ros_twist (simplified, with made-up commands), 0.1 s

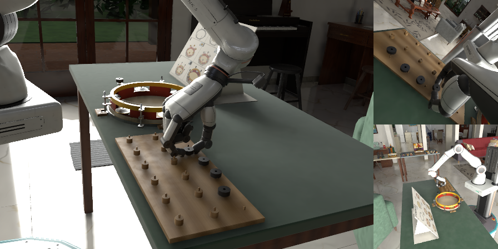R 401 -327 8, 0 1 -100, -98 18 0, 8, tips 24 44 154, 25 86 156, 9 62 102, -14 57 91, -30 56 82. Base. Camera -146 -936 426, 61 69 -38, 76 -64 6

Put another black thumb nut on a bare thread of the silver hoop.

twist: {linear: {x: 0.001, y: -0.001, z: 0.091}, angular: {x: 0.00, y: 0.00, z: 0.00}}
gripper: {position: 0.000}
thumb: {thumb_x: 0.002, thumb_y: 0.017, thumb_z: -0.002}
index: {index_x: 0.001, index_y: -0.011, index_z: 0.005}
middle: {middle_x: 0.001, middle_y: 0.001, middle_z: -0.029}
ring: {ring_x: 0.000, ring_y: 0.000, ring_z: -0.025}
little: {little_x: 0.005, little_y: 0.005, little_z: -0.024}
cmd_vel: {linear: {x: 0.000, y: 0.000}, angular: {z: 0.00}}
